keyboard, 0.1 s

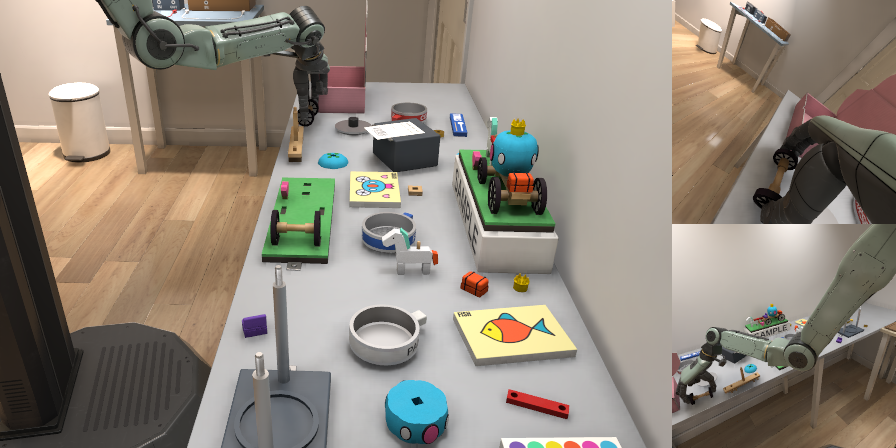R -71 514 1526, 1 100 1, 11 -1 99, 76, tips 20 7 149, 30 103 150, 8 102 150, -14 49 75. Base. Camera 558, 0 49 87, 100 0 0

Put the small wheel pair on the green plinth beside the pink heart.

> d2 r17 s7 e1 x15 ring 0 0 -1
